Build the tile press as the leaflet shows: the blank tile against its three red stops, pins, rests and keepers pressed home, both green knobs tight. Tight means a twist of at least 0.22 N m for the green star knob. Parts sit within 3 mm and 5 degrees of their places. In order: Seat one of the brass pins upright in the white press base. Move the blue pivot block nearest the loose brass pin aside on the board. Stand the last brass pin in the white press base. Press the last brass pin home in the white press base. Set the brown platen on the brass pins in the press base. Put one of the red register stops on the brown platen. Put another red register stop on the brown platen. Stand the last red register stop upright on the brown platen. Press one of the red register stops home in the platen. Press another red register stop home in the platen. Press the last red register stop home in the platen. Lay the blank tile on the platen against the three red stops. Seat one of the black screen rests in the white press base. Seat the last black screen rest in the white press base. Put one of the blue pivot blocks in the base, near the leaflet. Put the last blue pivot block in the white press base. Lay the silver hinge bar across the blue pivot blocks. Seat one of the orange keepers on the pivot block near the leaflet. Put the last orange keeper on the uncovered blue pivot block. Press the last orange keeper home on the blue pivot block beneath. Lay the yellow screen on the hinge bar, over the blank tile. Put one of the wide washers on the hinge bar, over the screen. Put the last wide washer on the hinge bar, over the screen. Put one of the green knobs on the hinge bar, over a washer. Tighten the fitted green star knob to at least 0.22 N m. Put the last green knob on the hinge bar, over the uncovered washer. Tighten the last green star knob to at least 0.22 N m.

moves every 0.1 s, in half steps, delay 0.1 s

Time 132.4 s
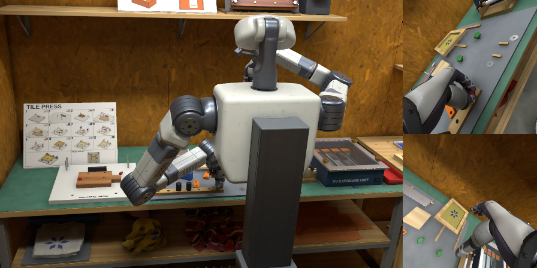C521 R554607703500600500483500599096t515488623i521606624m504606625r487607622l472604602e631590653 L523699646500600500465500406006t515465624i523446626m506443626r490460563l479461557e449666573

hold
Lr500500497
Lr500499497l500500498
L500496500
L500488500r500499497l500500498
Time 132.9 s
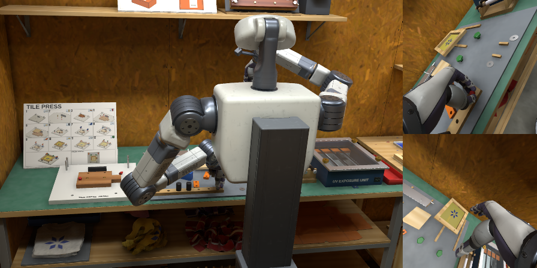C521 R554607703500600500483500599096t515488623i521606624m504606625r487607622l472604602e631590653 L523699646500600500465500406006t515465624i523446625m506443626r490459559l479460554e449666573

L500478500
L500470500
L483466502502498499500t500492498r500499499l500499499
L452468507500494500500
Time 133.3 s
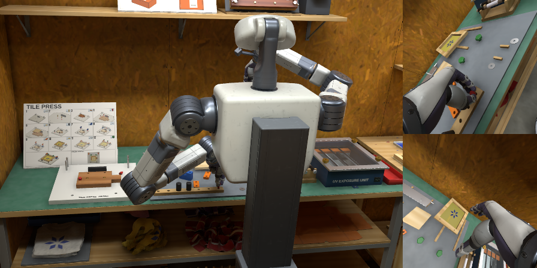C521 R554607703500600500483500599096t515488623i521606624m504606625r487607622l472604602e631590653 L523695646500600500465500406006t515465624i523446625m506443626r490458557l479460552e449665574

L417472510500490500500
L394476513500488500500
L383482514500488500500
L379486514500488500500
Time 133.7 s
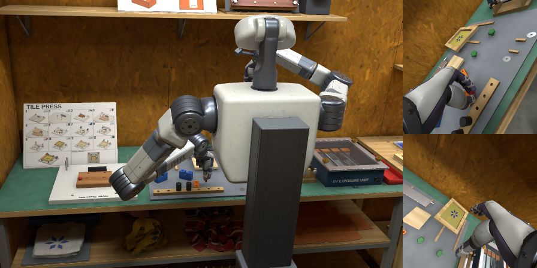C521 R554607703500600500483500599096t515488623i521606624m504606625r487607622l472604602e631590653 L506690648500600501471501404006t515465624i523446625m506443626r490458556l478459551e440660572

L380488516500486500500
L380490516500486500500e431436464
L381492515500488500500e438436465
L380492516500488500500
